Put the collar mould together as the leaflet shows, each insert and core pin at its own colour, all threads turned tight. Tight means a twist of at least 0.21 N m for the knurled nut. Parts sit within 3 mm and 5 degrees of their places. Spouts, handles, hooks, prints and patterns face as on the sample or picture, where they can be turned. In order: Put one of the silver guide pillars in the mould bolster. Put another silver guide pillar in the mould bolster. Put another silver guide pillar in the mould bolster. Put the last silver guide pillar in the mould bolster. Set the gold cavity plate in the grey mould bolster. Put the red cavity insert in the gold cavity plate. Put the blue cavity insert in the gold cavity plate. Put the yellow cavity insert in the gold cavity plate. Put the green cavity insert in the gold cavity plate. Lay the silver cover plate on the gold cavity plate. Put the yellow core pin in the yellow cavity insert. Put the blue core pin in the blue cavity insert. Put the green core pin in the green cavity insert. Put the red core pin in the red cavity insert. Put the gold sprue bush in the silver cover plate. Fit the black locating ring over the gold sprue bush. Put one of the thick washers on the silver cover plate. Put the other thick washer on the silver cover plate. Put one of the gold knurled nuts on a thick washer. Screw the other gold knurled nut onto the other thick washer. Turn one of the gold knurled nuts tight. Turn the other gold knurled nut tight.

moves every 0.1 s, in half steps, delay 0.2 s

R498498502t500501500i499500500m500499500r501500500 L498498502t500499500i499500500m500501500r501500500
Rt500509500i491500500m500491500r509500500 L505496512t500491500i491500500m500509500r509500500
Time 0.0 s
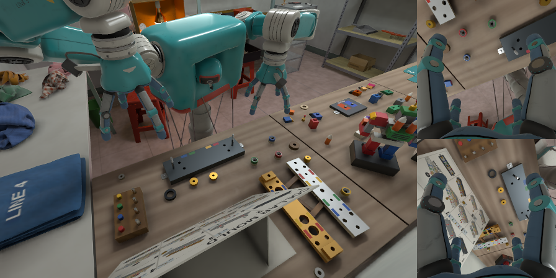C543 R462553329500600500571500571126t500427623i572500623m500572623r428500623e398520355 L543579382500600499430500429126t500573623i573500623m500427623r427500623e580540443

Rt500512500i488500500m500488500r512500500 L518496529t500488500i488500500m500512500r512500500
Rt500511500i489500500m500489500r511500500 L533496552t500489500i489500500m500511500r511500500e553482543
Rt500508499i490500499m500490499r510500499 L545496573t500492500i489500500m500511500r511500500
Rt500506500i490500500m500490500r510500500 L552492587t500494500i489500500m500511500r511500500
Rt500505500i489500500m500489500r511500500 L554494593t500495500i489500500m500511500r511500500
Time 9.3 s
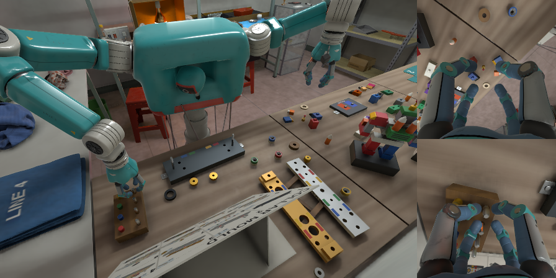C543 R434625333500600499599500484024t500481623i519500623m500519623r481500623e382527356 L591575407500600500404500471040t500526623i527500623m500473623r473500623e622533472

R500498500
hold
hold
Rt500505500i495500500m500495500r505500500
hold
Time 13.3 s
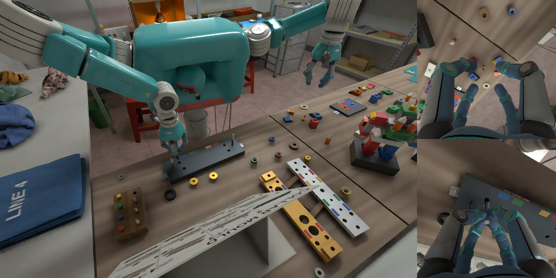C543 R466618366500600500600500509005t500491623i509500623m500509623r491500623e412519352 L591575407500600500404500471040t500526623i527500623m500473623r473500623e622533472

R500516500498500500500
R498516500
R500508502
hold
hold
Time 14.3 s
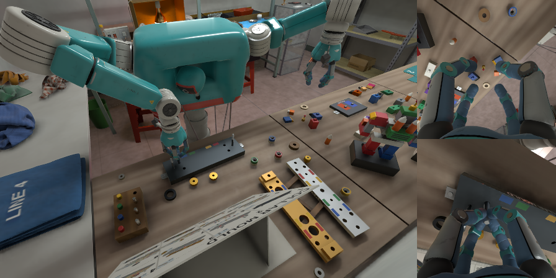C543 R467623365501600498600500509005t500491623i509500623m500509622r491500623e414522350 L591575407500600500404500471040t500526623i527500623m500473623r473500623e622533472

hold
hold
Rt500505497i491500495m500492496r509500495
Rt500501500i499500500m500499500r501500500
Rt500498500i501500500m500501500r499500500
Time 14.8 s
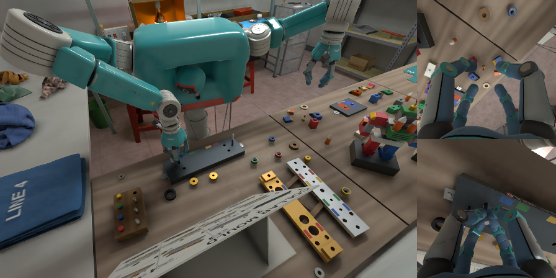C543 R467624366501600498600499509005t500491623i509500623m500509622r491500623e415523350 L591575407500600500404500471040t500526623i527500623m500473623r473500623e622533472

Rt500497500i503500500m500502500r497500500
Rt500496499i504500499m500503499r497500499
Rt500497500r497500500
Rm500503500
Rt500499500i502500500m500501500r497500500
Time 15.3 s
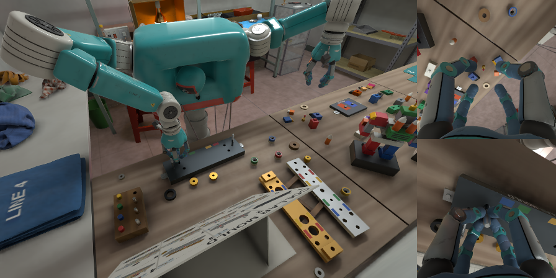C543 R467625366500600499600500509010t500489623i511500623m500512623r489500623e415524349 L591575407500600500404500471040t500526623i527500623m500473623r473500623e622533471

R500490502r498500500
R500476502t500499501m500501501e497480508
R500466500t500499501
R500466500
R500476500
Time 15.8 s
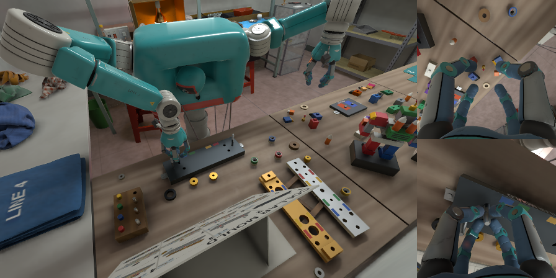C543 R467623366500600499600500509015t500486623i515500623m500514623r485500623e415522350 L591575407500600500404500471040t500526623i527500623m500473623r473500623e622533471

R500488502
hold
hold
hold
Rt500506500i496500501m500495500r505500500
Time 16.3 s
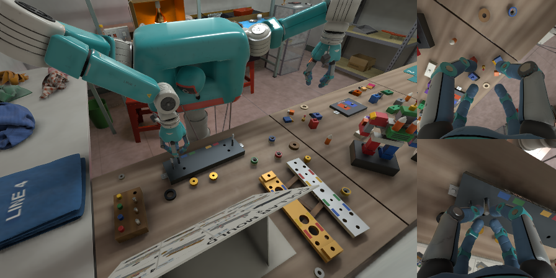C543 R467618366501600499600500509017t500485623i515500623m500515623r485500623e413519352 L591575407500600500404500471040t500526623i527500623m500473623r473500623e622533471

hold
Rt500506500i495500500m500494500r505500500
Rt500506500i494500500m500494500r506500500
Rt500506500i494500500m500494500r506500500
Ri494500500m500494500r506500500
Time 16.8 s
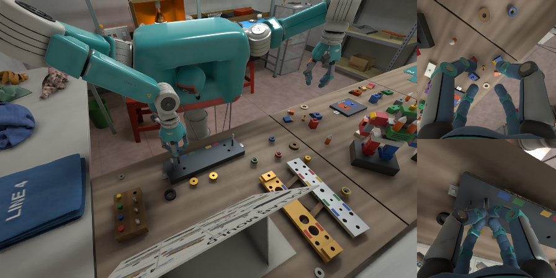C543 R467618366500600499600500509007t500491624i512500624m500511624r489500623e413519352 L591575407500600500404500471040t500526623i527500623m500473623r473500623e622533471

R500502498t500503498i496500498m500496498r504500498
R498510496t500507496i491500495m500492495r509500495
R498514498m500491495
R500516502t500507497m500492496
R500520504t500509496i488500494m500489495r512500494
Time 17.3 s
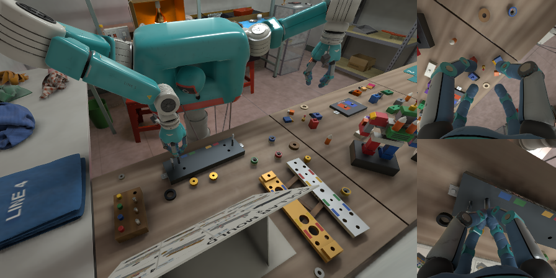C543 R467619365500600499600500509000t500494624i508500625m500507624r492500625e413520351 L591575407500600500404500471040t500526623i527500623m500473623r473500623e622533471

R498528502i490500495
R496532500i489500495
R494532500
R494528502
R494524502502500500500
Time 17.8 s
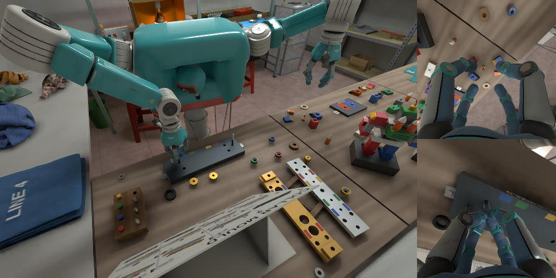C543 R467623365501600498600499509000t500495624i507500624m500507624r493500624e415522350 L591575407500600500404500471040t500526623i527500623m500473623r473500623e622533472

hold
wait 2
R494528502
hold
R494530502
R494526502
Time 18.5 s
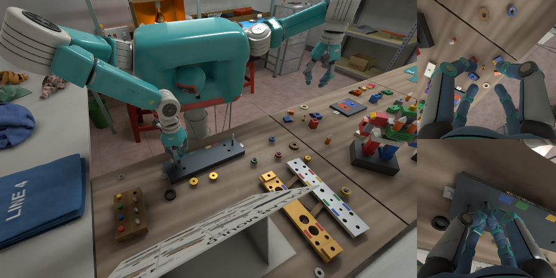C543 R467623365502600498600498509000t500494624i507500624m500506624r493500624e414523350 L591575408500600500404500471040t500526623i527500623m500473623r473500623e622533471

R494514502
R496500502
R498480500e501482508
R500462500m500489494e495470514
R500456502t500509495i488500494m500489494e487474513
R500464502t500510494i487500492m500487492r514500492
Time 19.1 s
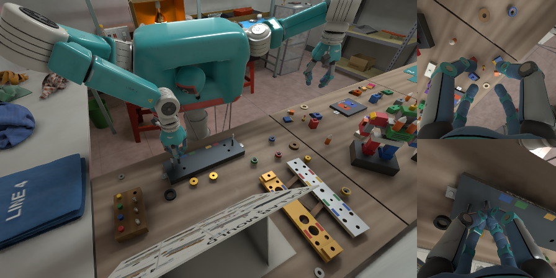C543 R467620365501600499600499509000t500495624i507500624m500506624r493500624e414521351 L591575407500600500404500471040t500526623i527500623m500473623r473500623e622533471

R500480500t500511493i485500491m500486491r515500491
Rt500512493i484500491m500485491r516500491
Rt500513493i483500490m500484490r517500490
Rt500514492i482500489m500483489r518500489
R498496498t500511494i486500492m500487492r514500492
R491488489500506500500t500504496i492500495m500493495r508500495
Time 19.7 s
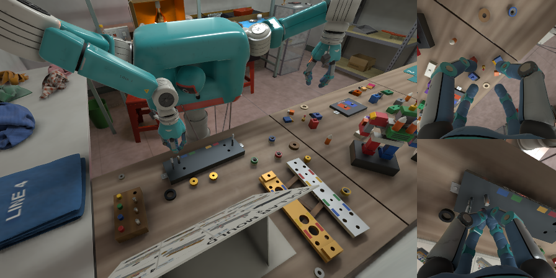C543 R467615366501600499600499509000t500495624i507500624m500506624r493500624e411517353 L591575407500600500404500471040t500526623i527500623m500473623r473500623e622532472

R480480473500512500500t500494498i504500498m500505498r496500498
R463482448500520500500t500487499i512500499m500512500r488500499
R447486429500526502500t500487500i512500500m500512500r488500500
R441492420500528502500r491500501
R438496414500530500500e441512512
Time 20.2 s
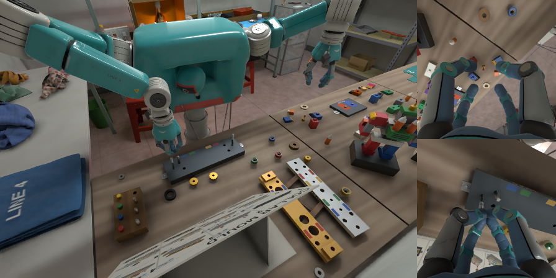C543 R462612359501600499600499500007t500490623i510500623m500510622r490500623e403516354 L591575407500600500404500471040t500526623i527500623m500473623r473500623e622532472

R438500414500530500500t500499500e449514511
R438504416500530500500t500501500i499500500e458516509
R443514420500528502500t500501500i499500500
R449522429500526502500
R467530456500518500500
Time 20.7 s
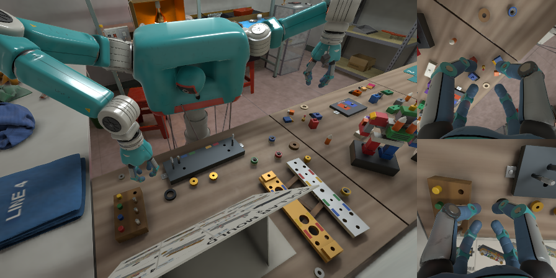C543 R445611336501600500596499472025t500481623i519500624m500519623r481500623e387520357 L591575407500600500404500471040t500526623i527500623m500473623r473500623e622533472

R487530481
R498518494498502500500
hold
hold
hold
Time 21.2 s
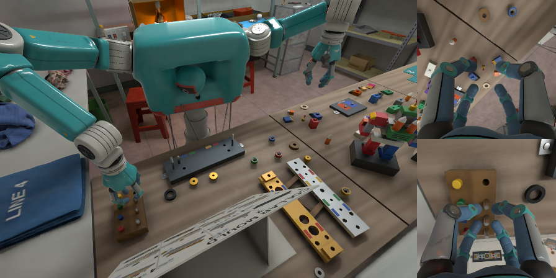C543 R437618325500600500591500459024t500481623i519500623m500519623r481500624e385525355 L591575407500600500404500471040t500526623i527500623m500473623r473500623e622533472

R498510504
R498522504
R498528504
R500526502
R500522500
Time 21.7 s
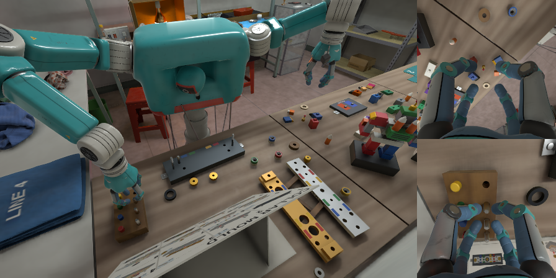C543 R437621325500600500591500459024t500481623i519500623m500519623r481500624e386527354 L591575407500600500404500471040t500526623i527500623m500473623r473500623e622533472

R500514500
R498506502
hold
hold
hold
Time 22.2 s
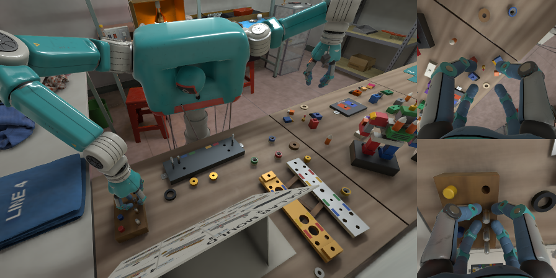C543 R437627325500600500591500459024t500481623i519500623m500519623r481500624e387530353 L591575407500600500404500471040t500526623i527500623m500473623r473500623e622533472

Rt500505500i494500500m500495500r506500500
hold
Rt500506500i494500500m500495500r506500500
Rt500506500i494500499m500495500r506500499
Rt500505500i494500500m500495500r506500500
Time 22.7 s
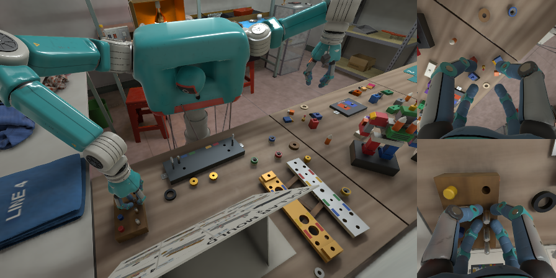C543 R437627325500600500591500459018t500485623i515500624m500516623r484500624e387530353 L591575407500600500404500471040t500526623i527500623m500473623r473500623e622533472

Rt500506500i494500500m500495500r506500500
Rt500506500i494500500m500495500r506500500
Rt500503498i495500497m500496498r505500497
Rt500507495i488500492m500489493r512500492
Rt500510492i483500488m500483489r517500488
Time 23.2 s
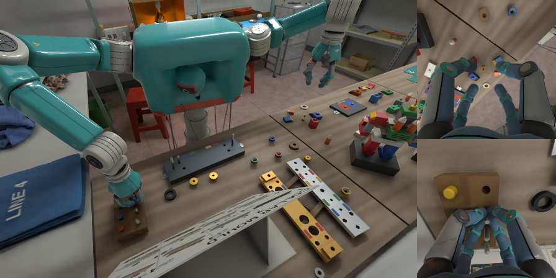C543 R437627325500600500591500459007t500491624i510500625m500512624r490500625e387530353 L591575407500600500404500471040t500526623i527500623m500473623r473500623e622533472

R500490502t500511493i482500489r518500489
R500474502i483500490r517500490e502482506
R500460500e499476510
R502452502
R511450513
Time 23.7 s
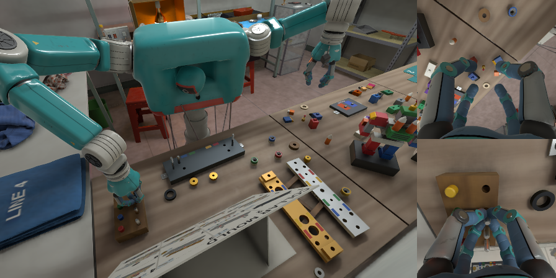C543 R437625325500600500591500459005t500492623i509500623m500511623r491500623e387528354 L591575407500600500404500471040t500526623i527500623m500473623r473500623e622533472

R528450530500502502500
R549460549
R562474562
R567486568500502500500e550478493
R569492568e560478492
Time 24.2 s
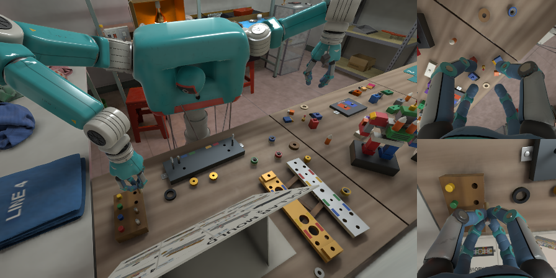C543 R442613329499600500591501458005t500492623i509500623m500511623r491500623e388521356 L591575407500600500404500471040t500526623i527500623m500473623r473500623e622533471

R569498568e568482492
R569504570502502498500
R564510566
R558520558502502500500
R541528543
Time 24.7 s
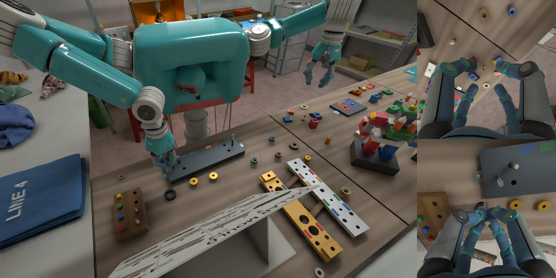C543 R461611348499600499590500457005t500492622i509500623m500511623r491500623e405516354 L591575407500600500404500471040t500526623i527500623m500473623r473500623e622533471

R522530523
R507522508
hold
hold
hold
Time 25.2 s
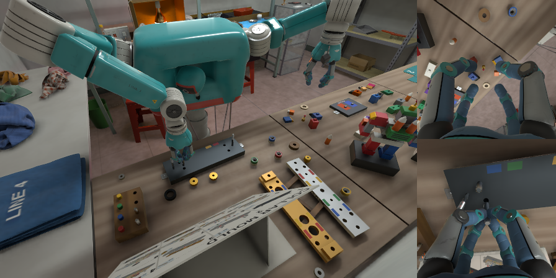C543 R472619359500600500590501456005t500492622i509500623m500510623r491500623e418519352 L591575407500600500404500471040t500526623i527500623m500473623r473500623e622533472

R498504502498500496500
R496508502498500494500e502498502
R494510502498500496500t500509495i483501489m500483490r517501490e502500500
R496510500498500496500
R498510500
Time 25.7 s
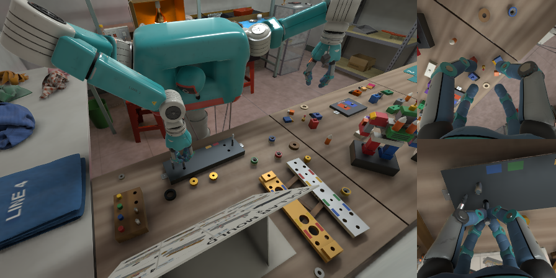C543 R472620359502600500590498456005t500492622i509500623m500510623r491500623e418519352 L591575407500600500404500471040t500526623i527500623m500473623r473500623e622533472

R500510500
Ri483501490r517501490
Ri483501490r517501490
Ri483501490r517501490
Ri483501490r517501490
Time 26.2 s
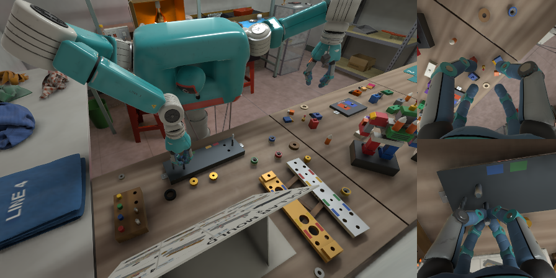C543 R472623359504600499590496456005t500492623i508500623m500510623r491500623e418520351 L591575407500600500404500471040t500526623i527500623m500473623r473500623e622533472

R498502500i483501490r517501490
R498510500i483501490r517501490
R498516502i483501490r517501490
R498514502i483501490r517501490
Ri483501490r516501490
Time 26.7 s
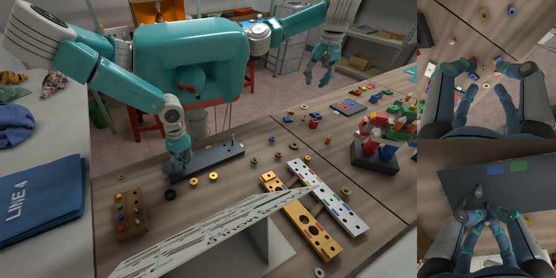C543 R472623359504600498590496456005t500492623i509500623m500510623r491500623e418521351 L591575407500600500404500471040t500526623i527500623m500473623r473500623e622533472

R496510500i483501490r516502490
Ri483502489r516502490
Rt500507496i487501492m500487493r512501493
Rt500502499i495500498m500495498r504500498
Rt500499500i501500500m500501500r499500500
Rt500498500i502500500m500502500r498500500
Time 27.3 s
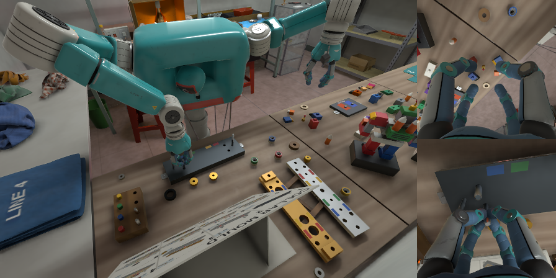C543 R472624359504600498590496456005t500492622i509500623m500510623r491500622e418521350 L591575407500600500404500471040t500526623i527500623m500473623r473500623e622533472

Rt500496500i503500500m500502499r497500500
Rt500495500i504500500m500503499r496500500
hold
Rt500498500m500502500
R500494502t500499500i502500500m500500501
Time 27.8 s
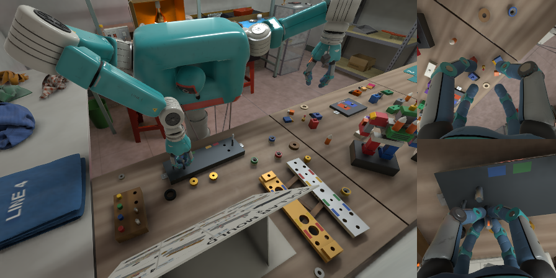C543 R472626359504600499590496456011t500489623i512500623m500514623r488500623e419522350 L591575407500600500404500471040t500526623i527500623m500473623r473500623e622533472

R500482502t500499501
R500470500
R500466500t500499500r499500500
R498470502
R500480502
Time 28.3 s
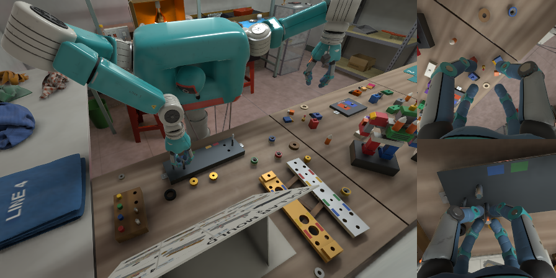C543 R472622359504600499590496456016t500486623i515500623m500515623r486500623e417520351 L591575407500600500404500471040t500526623i527500623m500473623r473500623e622533472

hold
hold
hold
Rt500504501i495500500m500494500r504500501
hold
Rt500505500i495500500m500494500r505500500
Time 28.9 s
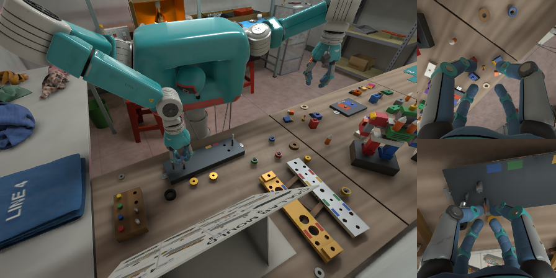C543 R472618359504600499590496456016t500485623i515500623m500515623r485500623e416518352 L591575407500600500404500471040t500526623i527500623m500473623r473500623e622533472

Rt500506499i494500499m500493499r506500499
Rt500506500i494500500m500494500r506500500
Rt500505500i495500500m500494500r505500500
Rt500505499i494500499m500495499r506500499
Ri494500497m500493497r506500497
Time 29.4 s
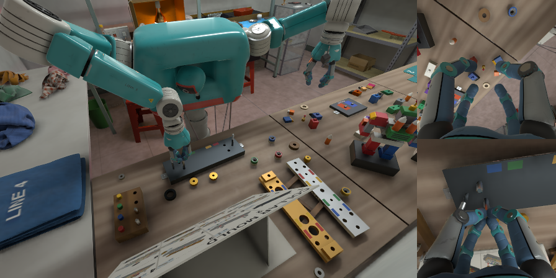C543 R472619359504600499590496456002t500492623i509500624m500508624r491500624e416518352 L591575407500600500404500471040t500526623i527500623m500473623r473500623e622533472

R500502500t500506497i491500496m500491495r509500496
R502510498m500491495
R502518498i492500496r508500496
R498524500e516510497
R496530500t500508496i489500494m500488494r512500494e518512495
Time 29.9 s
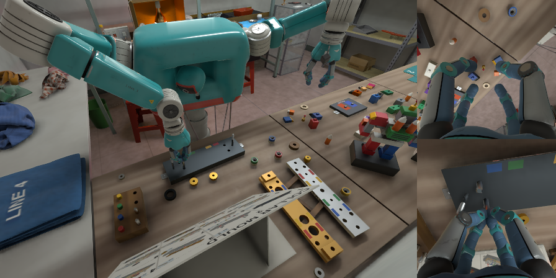C543 R472620359504600499590496456000t500494624i508500625m500506624r492500624e416519352 L591575407500600500404500471040t500526623i527500623m500473623r473500623e622533472

R494536500e515522491
R494532500e511522491
hold
hold
hold
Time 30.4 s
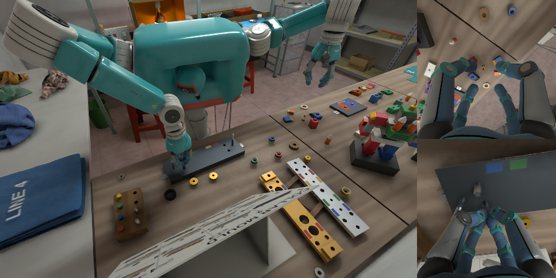C543 R472623358504600498590495456000t500494624i507500624m500506624r492500624e418520351 L591575407500600500404500471040t500526623i527500623m500473623r473500623e622533472

R494526502
R494530502
R500498498500500500500
hold
Ri489500494
Ri488500494m500489494r510500494
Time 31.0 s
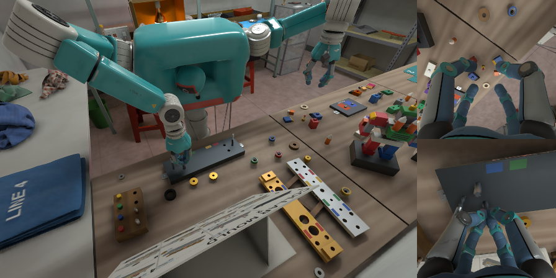C543 R472623358504600498590495456000t500495624i507500624m500505624r495500624e418520351 L591576407500600500404500471040t500526623i527500623m500473623r473500623e622533472

Ri489500494r510500494
hold
R498492502
R498478502
R498466502i488500493r512500493
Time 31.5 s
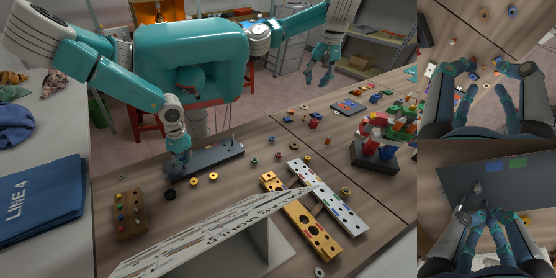C543 R473622358504600498590495456000t500495624i508500624m500505625r493500624e418520351 L591575407500600500404500471040t500526623i527500623m500473623r473500623e622533472

R498464504t500509495i486500492m500486492r513500492
R500474504t500510494i485500491m500485491r514500491
R500488502t500511494i484500491m500484490r516500491
Rt500512493i483500490m500482489r517500490
Ri481500489m500481488r518500489
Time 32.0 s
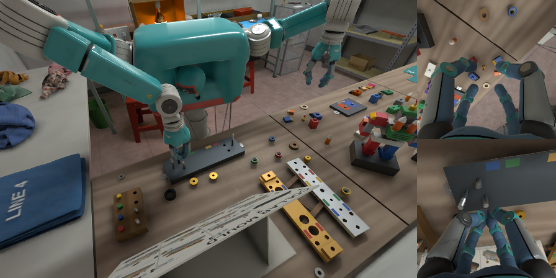C543 R472616359505600498590495456000t500494624i507500624m500505624r493500624e415516353 L591575407500600500404500471040t500526623i527500623m500473623r473500623e622533472

Rt500510494i485500491m500485490r515500491
R491494489t500506495i489500493m500489492r510500493
R480490473500498500500t500497498i500500497m500501497r500500497
R465488454500494502500t500488499i510500499m500511499r490500499e456502501
R450490433502492502500t500487500i512500500m500514500r488500500e444508502
R441494420502492502500
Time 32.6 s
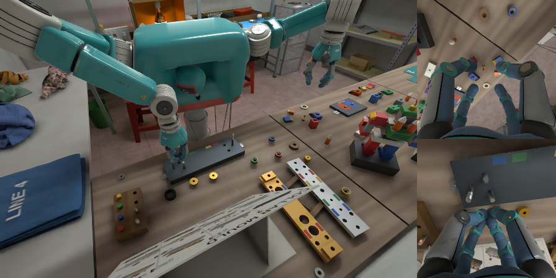C543 R469614355504600498590495457001t500492623i509500623m500507623r492500623e411516353 L591575407500600500404500471040t500526623i527500623m500473623r473500623e622533472

R436496416500492502500m500507501
R436498416500492504500t500499500i502500500
R436500416500492504500r499500500
R439506418500492502500r501500500e470522500
R441512424500492502500r501500500
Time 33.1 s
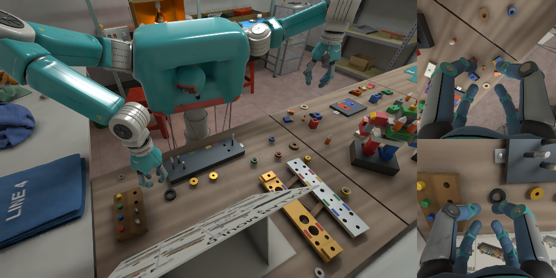C543 R454614334502600500593498463025t500481623i519500624m500519623r481500623e395521353 L591575407500600500404500471040t500526623i527500623m500473623r473500623e622533472

R458520445
R478524469498498502500
R491518489
R498506498
hold
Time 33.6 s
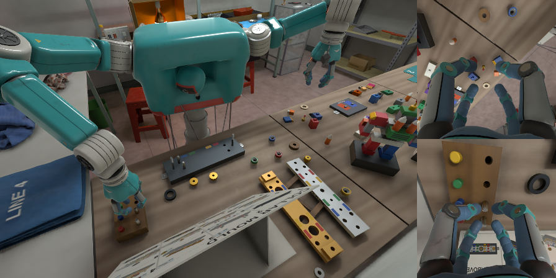C543 R441618317500600501595500468025t500481623i519500623m500519623r481500623e390528352 L591575407500600500404500471040t500526623i527500623m500473623r473500623e622533472

hold
R500508500
R502520500
R500524500
R500522502
R500518502
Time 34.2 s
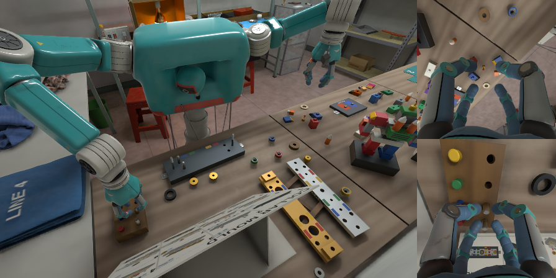C543 R440621317499600500595500468025t500481623i519500623m500519623r481500623e391530351 L591575407500600500404500471040t500526623i527500623m500473623r473500623e622533472

R500514500
R500506500
hold
hold
Rt500504500i495500500m500495500r504500500
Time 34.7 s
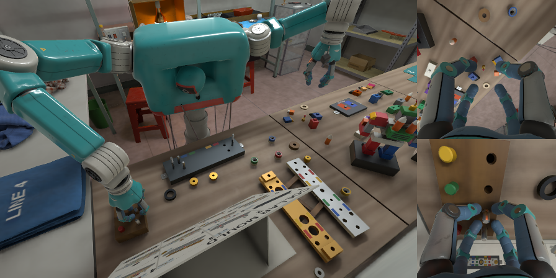C543 R441627316499600500595501468025t500481623i519500623m500519623r481500623e392532350 L591575407500600500404500471040t500526623i527500623m500473623r473500623e622533472

Rm500494500r505500500
Rt500504501i495500500r505500500
Rt500504501i494500500m500494500r506500500
Rt500505500i494500500m500494500r506500500
Rt500506500i494500500m500494500r506500500
Rt500506499i494500499m500493499r506500499
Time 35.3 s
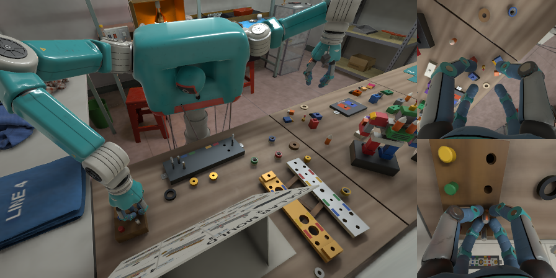C543 R441627317499600500595500468015t500485624i514500624m500513624r486500623e392532350 L591575407500600500404500471040t500526623i527500623m500473623r473500623e622533472

Rt500501499i498500499m500496499r502500499
Rt500505497i491500495m500491495r508500495
Rt500509494i486500491m500486491r514500491
R498494502t500513493i482500489m500482489r518500489
R500480502t500512493m500484490
